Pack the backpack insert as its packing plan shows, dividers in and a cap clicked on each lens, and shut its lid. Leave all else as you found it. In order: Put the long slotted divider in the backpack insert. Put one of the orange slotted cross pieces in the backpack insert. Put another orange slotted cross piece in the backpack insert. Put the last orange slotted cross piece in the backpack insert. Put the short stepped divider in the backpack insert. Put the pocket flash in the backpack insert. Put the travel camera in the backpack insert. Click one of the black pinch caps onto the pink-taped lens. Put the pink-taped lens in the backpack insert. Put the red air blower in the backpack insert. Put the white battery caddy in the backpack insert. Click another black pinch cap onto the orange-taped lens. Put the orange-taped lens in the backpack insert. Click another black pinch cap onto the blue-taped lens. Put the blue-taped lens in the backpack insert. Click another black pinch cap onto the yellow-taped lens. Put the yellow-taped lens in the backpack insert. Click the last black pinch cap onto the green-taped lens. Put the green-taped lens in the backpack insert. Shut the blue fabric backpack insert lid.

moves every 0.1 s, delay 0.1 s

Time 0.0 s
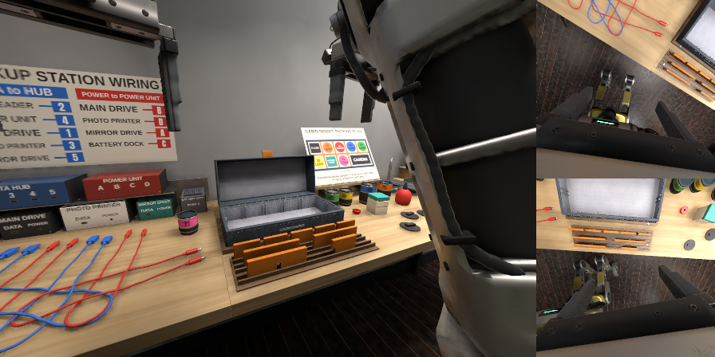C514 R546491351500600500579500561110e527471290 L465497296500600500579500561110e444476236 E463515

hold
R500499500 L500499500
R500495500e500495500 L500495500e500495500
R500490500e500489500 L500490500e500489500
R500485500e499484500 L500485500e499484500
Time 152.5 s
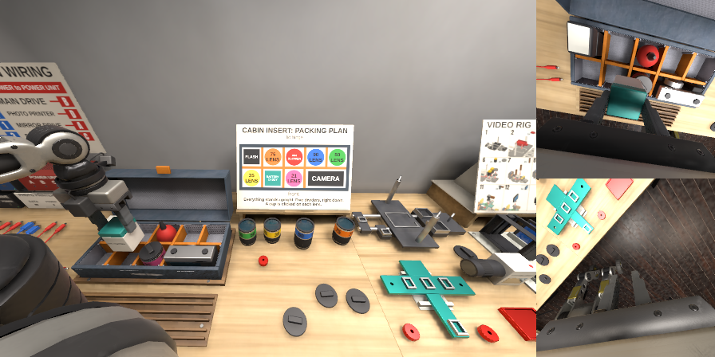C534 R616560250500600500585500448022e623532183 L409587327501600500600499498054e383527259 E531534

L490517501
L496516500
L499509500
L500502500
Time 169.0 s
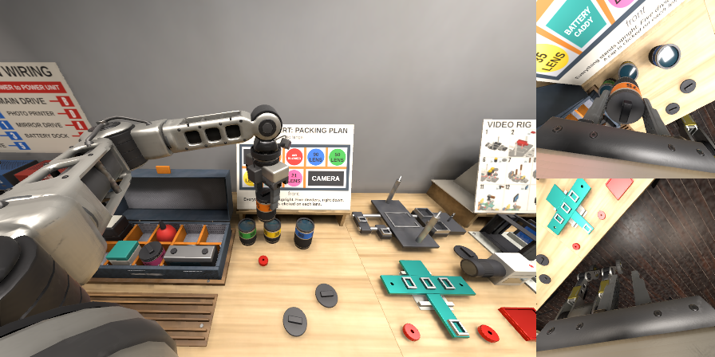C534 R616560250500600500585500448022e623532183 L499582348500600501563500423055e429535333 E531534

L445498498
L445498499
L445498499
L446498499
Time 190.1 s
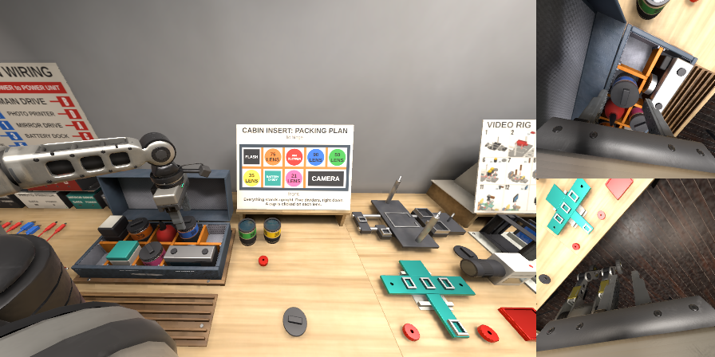C534 R616560250500600500585500448022e623532183 L444591344500600501514501401062e390531297 E531534

L540491481499506500500
L544504479500505500466
L545510478500504500500
L545511477500504500500
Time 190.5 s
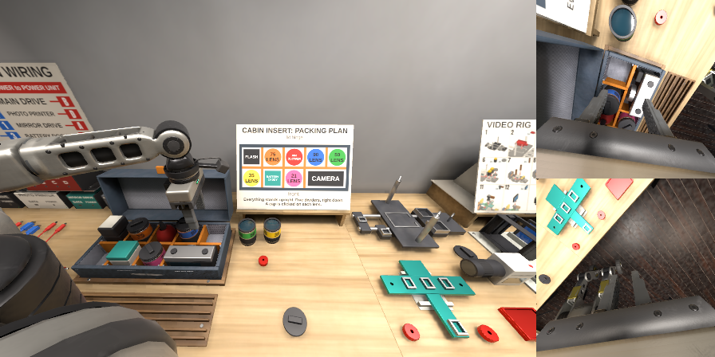C534 R616560250500600500585500448022e623532183 L462588336500600501506501400033e397533308 E531534

L546511478500505500500e530506536
L546511478499505500500e535504536
L545510477500504500500e539506534
L544510475500504499500
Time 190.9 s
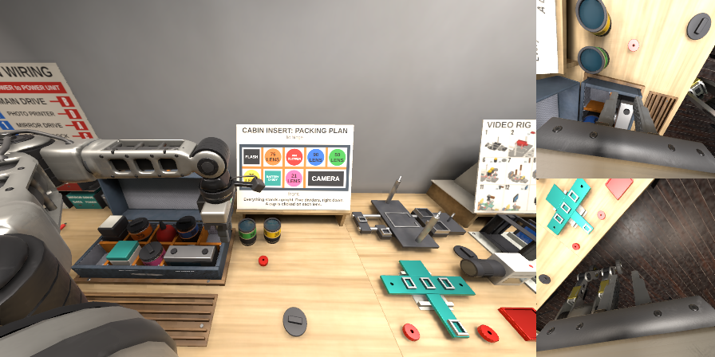C534 R616560250500600500585500448022e623532183 L480593327499600500500500400028e408535320 E531534

L542511473500505499500
L540511471500505500500
L538511468499505500500
L536510466499506499500
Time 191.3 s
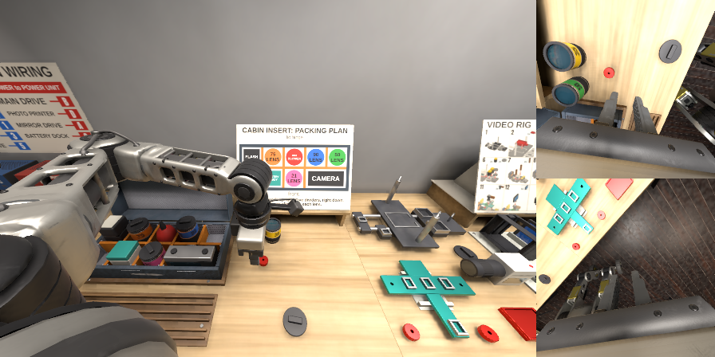C534 R616560250500600500585500448022e623532183 L498597315499600501493501400028e429540332 E531534

L534510465500506499500e553510510
L531511465500506500500
L525512471500505500500
L518514479500504499500
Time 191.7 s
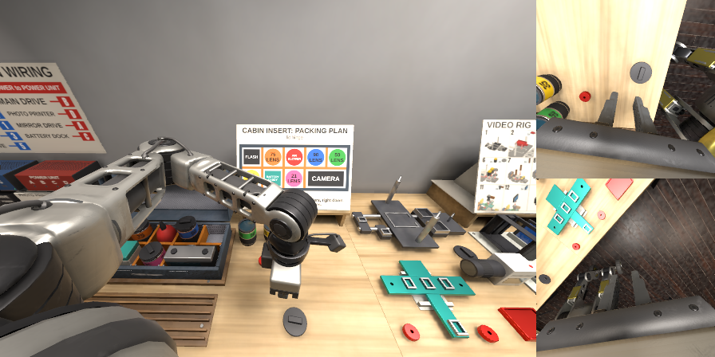C534 R616560250500600500585500448022e623532183 L515603298499600500483500401028e456546337 E531534

L511515488
L505515495
L501510498
hold
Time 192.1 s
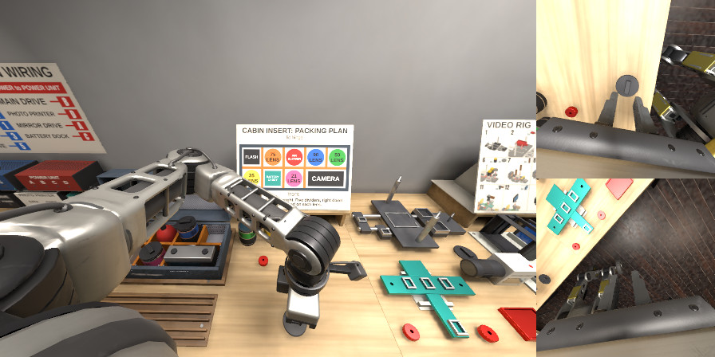C534 R616560250500600500585500448022e623532183 L519609294500600501481501402028e461551336 E531534

hold
hold
hold
L500511500500499500500
L500522499500497500500
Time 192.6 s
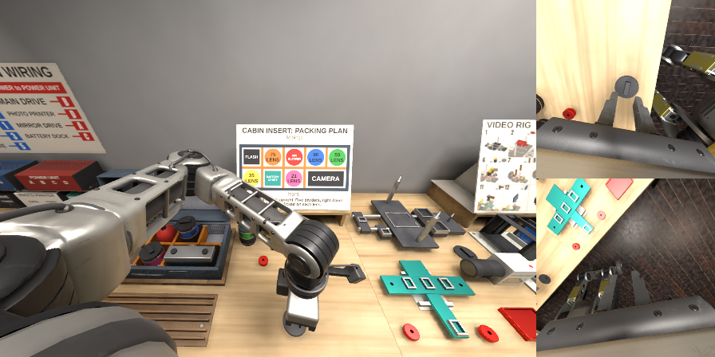C534 R616560250500600500585500448022e623532183 L519609294500600501481501402028e461551336 E531534

L500525498
L500522498500498500500
L500518499
L499513499
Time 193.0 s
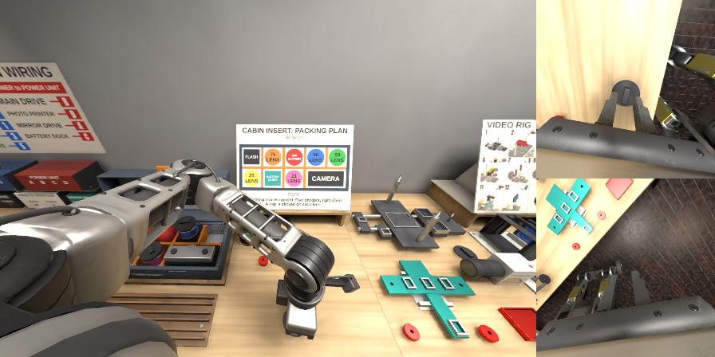C534 R616560250500600500585500448022e623532183 L519619293500600501484501401028e460556335 E531534

L500506500
L500502500
hold
L500500500500500500472
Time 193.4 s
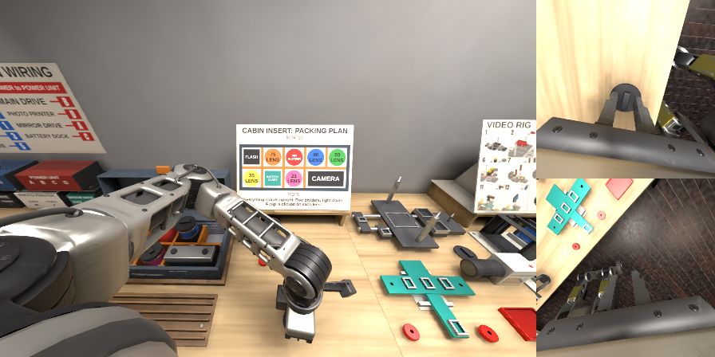C534 R616560250500600500585500448022e623532183 L519623293500600500484500401028e460558334 E531534

hold
hold
hold
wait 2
L500490500500498500500
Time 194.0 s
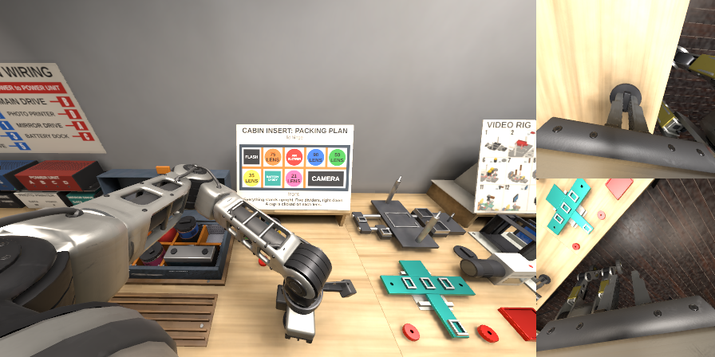C534 R616560250500600500585500448022e623532183 L519623293500600500484500401011e460558334 E531534

L500478500500495500500
L500466500500490500500e502483505
L500459502500486500500e501480506
L498461509499483501500e496480505
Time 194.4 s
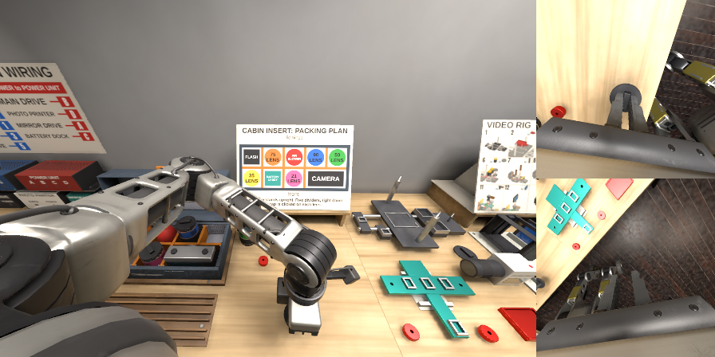C534 R616560250500600500585500448022e623532183 L519612293501600501495501400011e461554335 E531534

L496468517499482501500
L494478529500482500500
L492488539500482500500
L491494545500482500500
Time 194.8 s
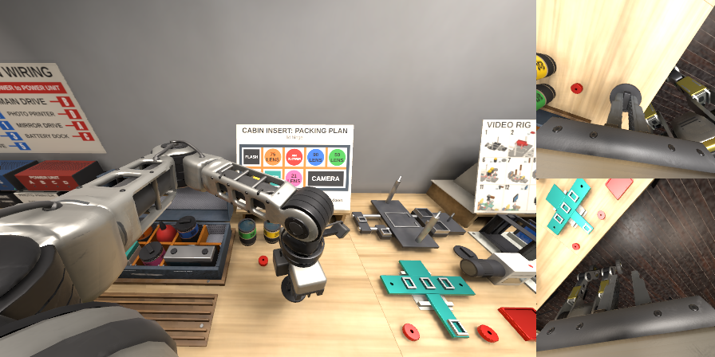C534 R616560250500600500585500448022e623532183 L517599303500600500523500403011e455546337 E531534

L490497548500482500500
L490499550501482500500
L490499550501482500500
L490498550500481500500
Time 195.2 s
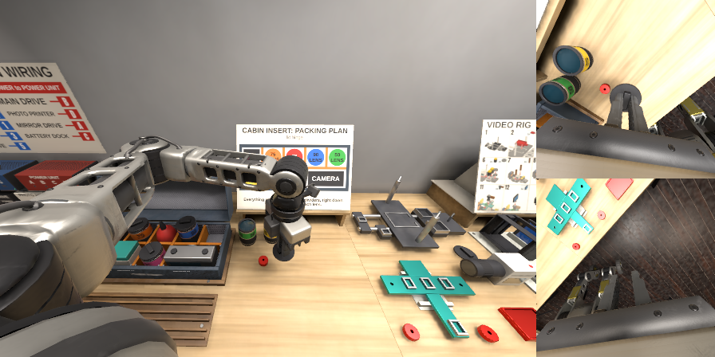C534 R616560250500600500585500448022e623532183 L512598327500600500552500414011e440543336 E531534

L490498549500482500500
L491498546501483500500
L492499542501485500500
L494503530501489500500
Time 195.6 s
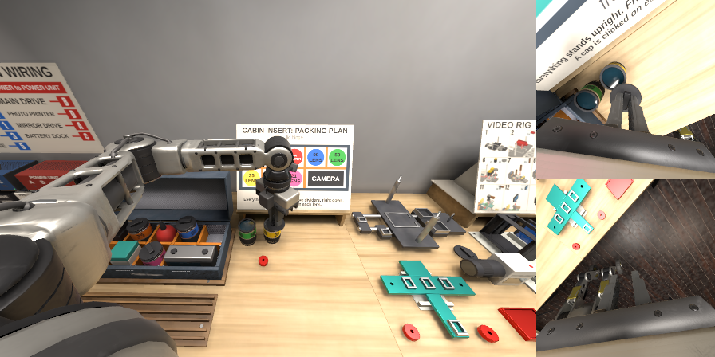C534 R616560250500600500585500448022e623532183 L508597347500600500572500430011e437542335 E531534

L497506517501494500500
L499505507
L500502501500499500500
hold
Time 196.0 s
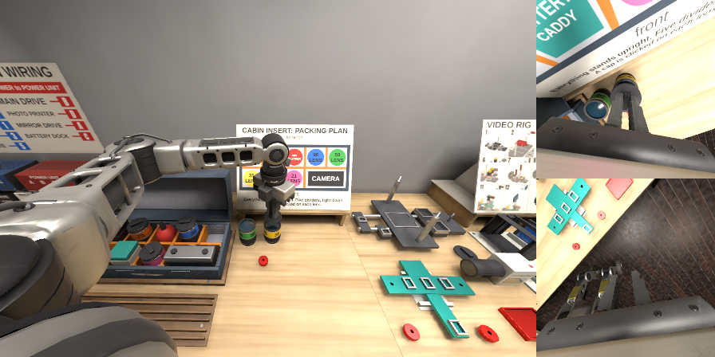C534 R616560250500600500585500448022e623532183 L507599352500600500576500435011e436543335 E531534

hold
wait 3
L500506499e500500500
L499513498e500500500
L499515498e499504499
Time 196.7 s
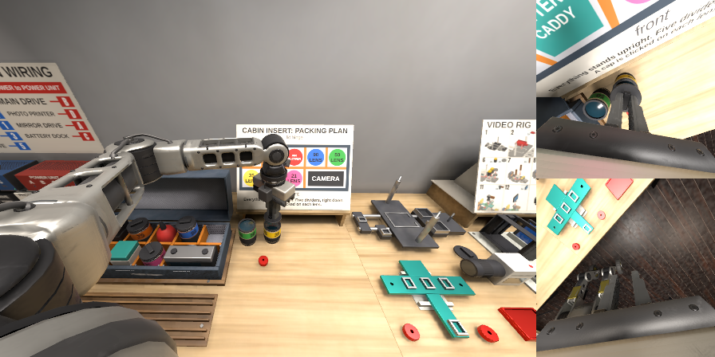C534 R616560250500600500585500448022e623532183 L507600351500600500576500435011e437543335 E531534

L500513499e499505499
L500509500
L500506500
L500505500
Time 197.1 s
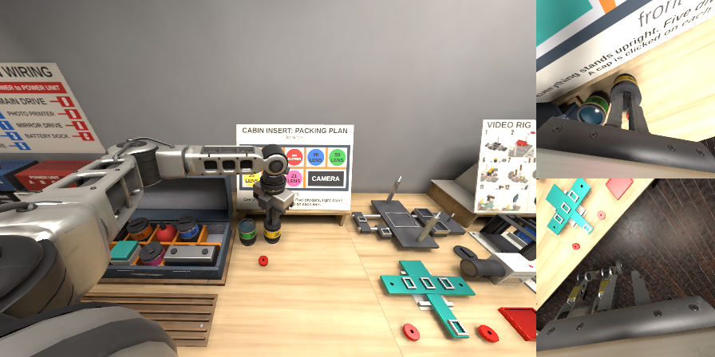C534 R616560250500600500585500448022e623532183 L507606351500600500576500435011e436545335 E531534

L500505500
L500505500
L500506500
L500507500
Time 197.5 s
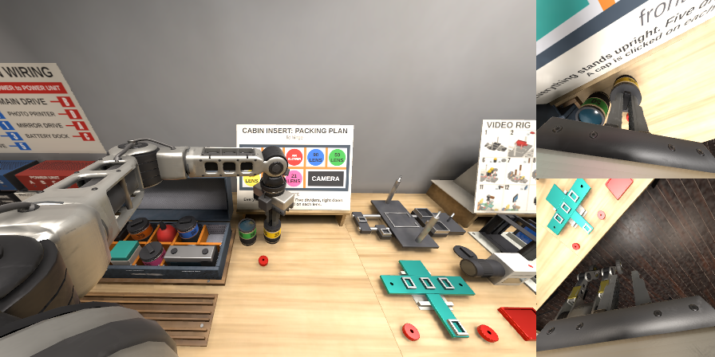C533 R616560250500600500585500448022e623532184 L507607351500600501576500435011e437545335 E531534

L500506500
L500503500
L500501500
L500500500
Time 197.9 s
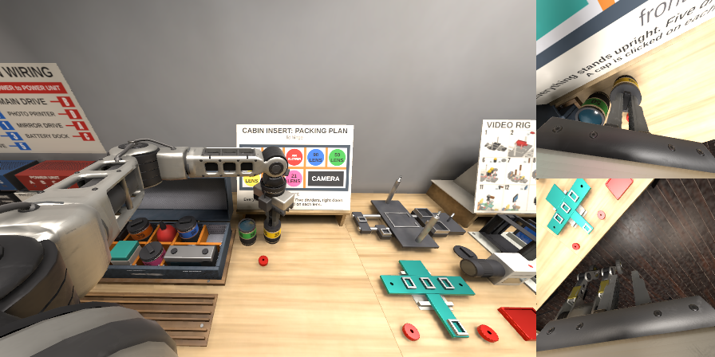C534 R616560250500600500585500448022e623532183 L507607351500600500576500435011e437545335 E531534

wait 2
L500500500500500500540
L500500500500500500540
L500500500500500500540
L500500500500500500524
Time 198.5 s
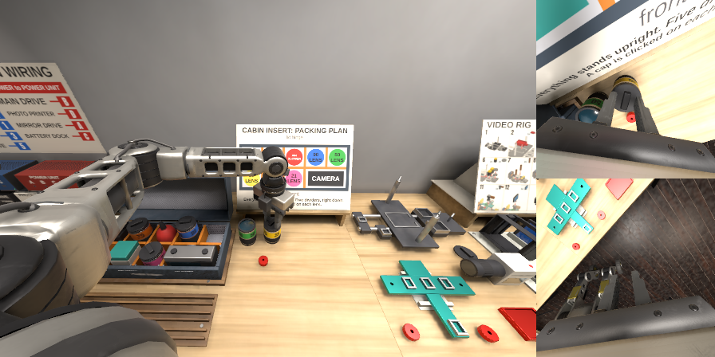C534 R616560250500600500585500448022e623532183 L507607351500600500576500435047e437545335 E531534

hold
hold
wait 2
L500506500
L500511500
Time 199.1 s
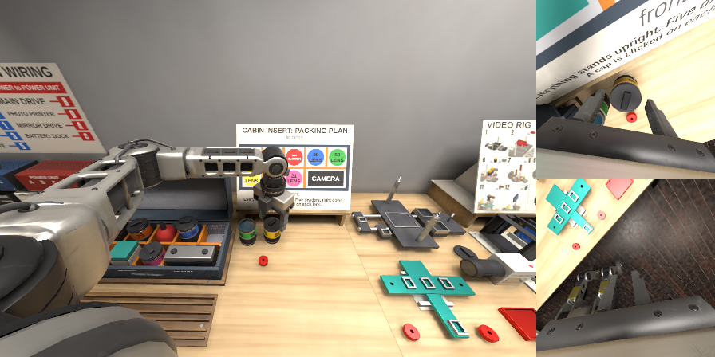C534 R616560250500600500585500448022e623532183 L507607351500600500576500435071e437545335 E531534

L500512500
L500510500
L500506500
L500502500
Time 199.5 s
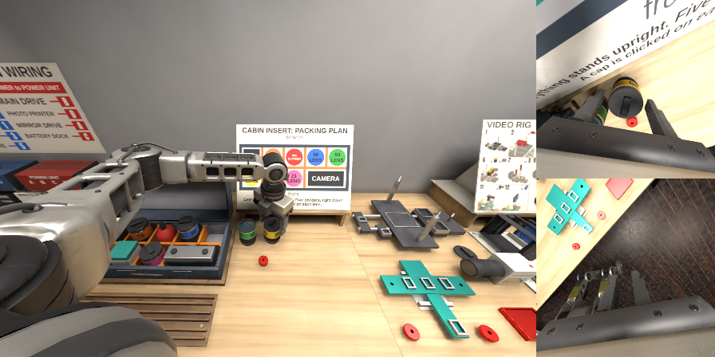C534 R616560250500600500585500448022e623532183 L506612351500600500576500435071e437547334 E531534

hold
L500500500500500500460
L500500500500500500460
L500500500500500500460
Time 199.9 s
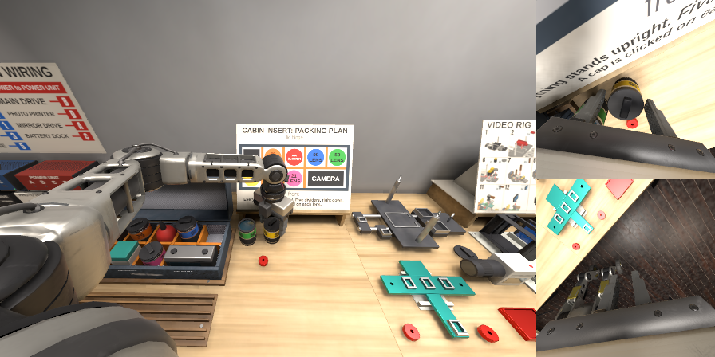C534 R616560250500600500585500448022e623532183 L507612351500600500576500435055e437547334 E531534

L500500500500500500490
L500500500500500500490
L500500500500500500490
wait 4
L500490500
L500477500
L501463500
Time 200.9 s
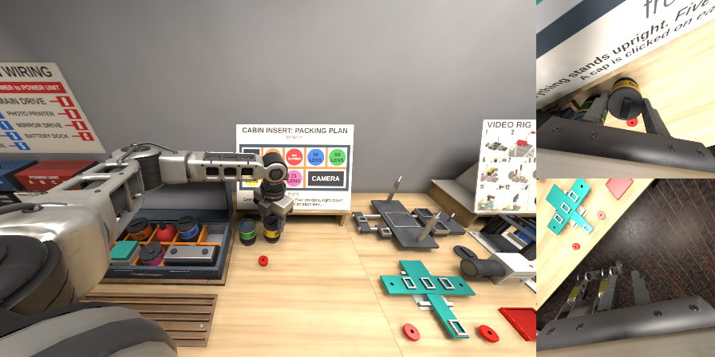C534 R616560250500600500585500448022e623532183 L506607351500600500576500435055e437546334 E531534

L500454500
L498448500
L493449498e493478500
L478460496
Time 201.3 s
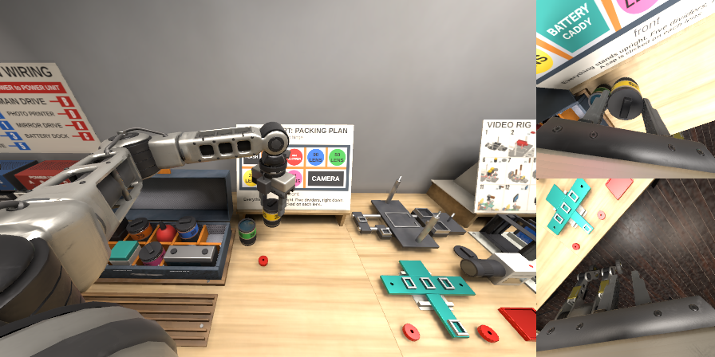C534 R616560250500600500585500448022e623532183 L505586351500600500576500435055e435538335 E531534

L463473493
L453487491
L449497490
L448501489
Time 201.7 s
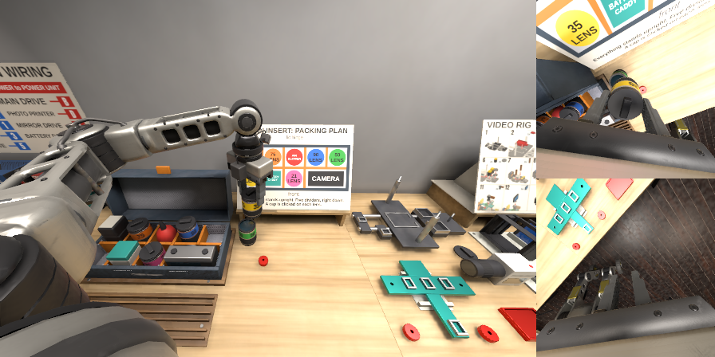C534 R616560250500600500585500448022e623532183 L486579347500600501576500435055e417535327 E531534

L448501489
L448500490
L448500490
L448500489
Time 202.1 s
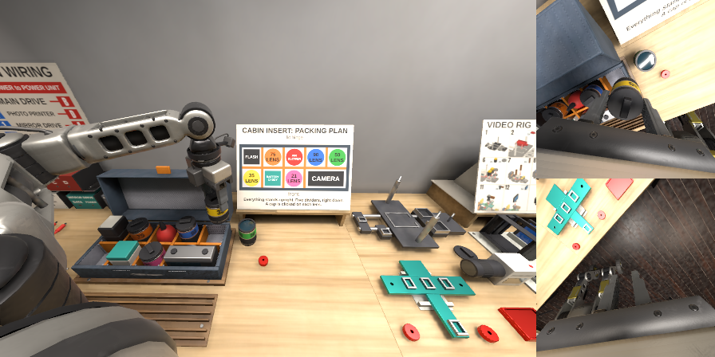C534 R616560250500600500585500448022e623532183 L463580342500600501576500435055e399533310 E531534

L448500489
L448500490
L448501490e479498453
L448501490
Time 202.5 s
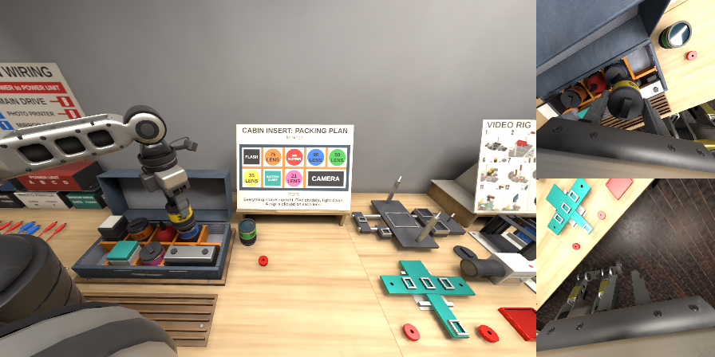C534 R616560250500600500585500448022e623532183 L443580338500600500576500435055e389530294 E531534

L448500490
L448500489
L448500490
L448500490
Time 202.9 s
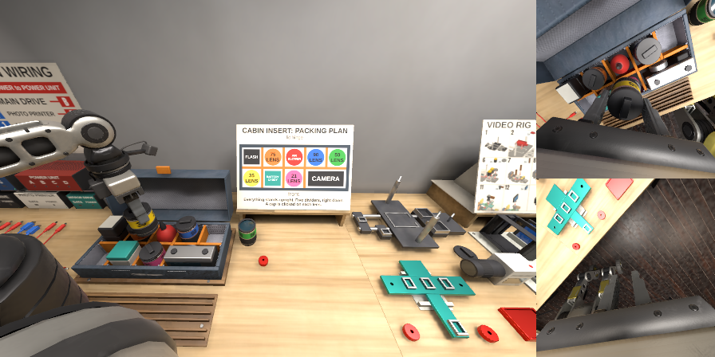C534 R616560250500600500585500448022e623532183 L420581334500600500576500435055e384529273 E531534

L449500490e499501468
L450501490e500504473
L453503491
L464509493
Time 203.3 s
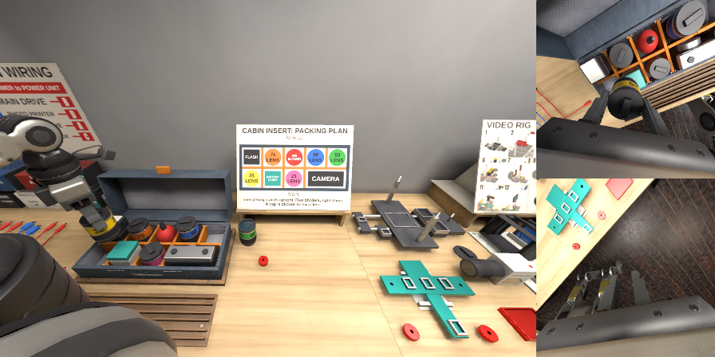C534 R616560250500600500585500448022e623533183 L398582329500600500576500435055e383530259 E531534

L475514495
L485517497
L492520498
L496520499
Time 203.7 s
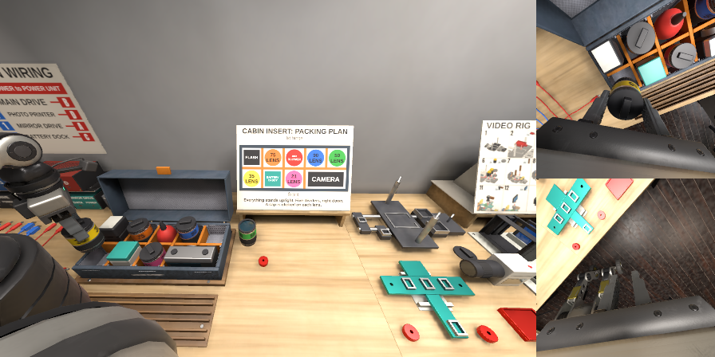C534 R616561250500600500585500448022e623532183 L388589327500600500576500435055e383530255 E531534

L498516500
L500509500
L501502500
hold
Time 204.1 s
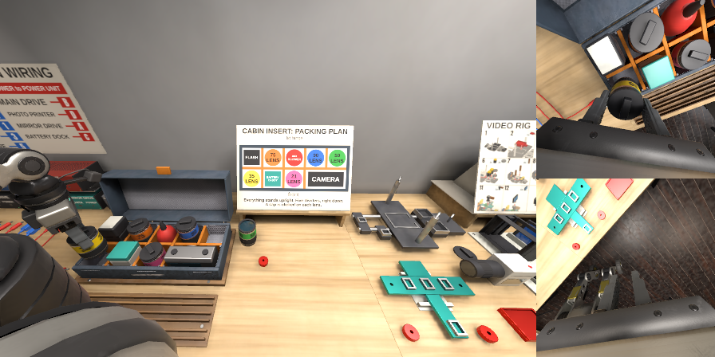C534 R616561250500600500585500448022e623532183 L387595327500600500576500435055e383531255 E531534

hold
hold
L501505500
L501511500e500504502
L500514500e499507502
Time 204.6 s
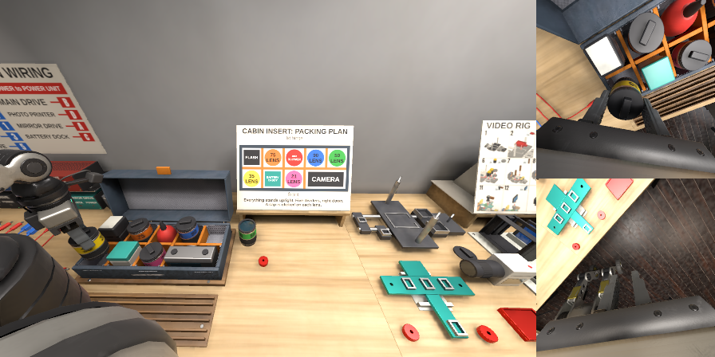C534 R616560250500600500585500448022e623532183 L387597327500600500576500435055e383531256 E531534

L500514500
L500516500
L500518499
L501516500
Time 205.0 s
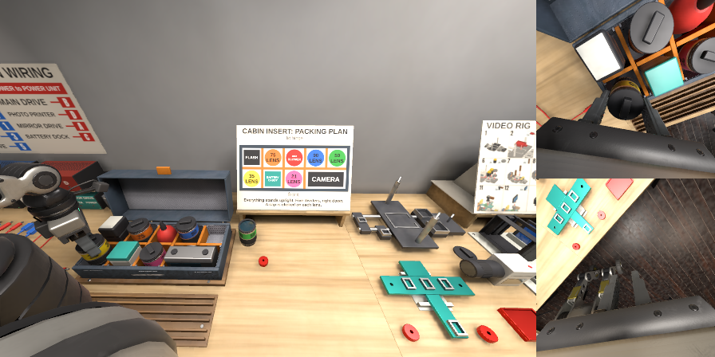C534 R616561250500600500585500448022e623532183 L387605327500600500576500435055e383533257 E531534

L501514500
L500510500
L500506500
hold
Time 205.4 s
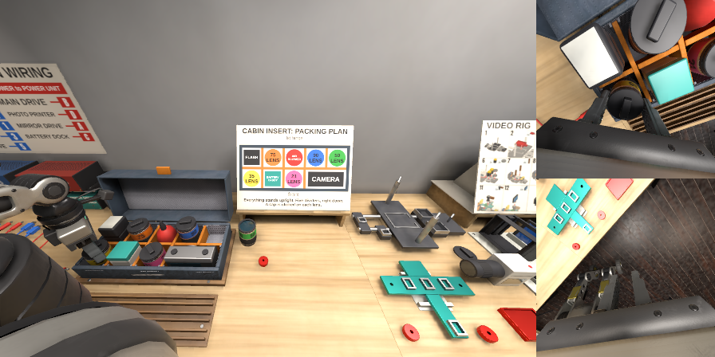C534 R616561250500600500585500448022e623532183 L387610327500600500576500435055e383534258 E531534

hold
hold
L500500500500501500510
L500500499500501500507
hold
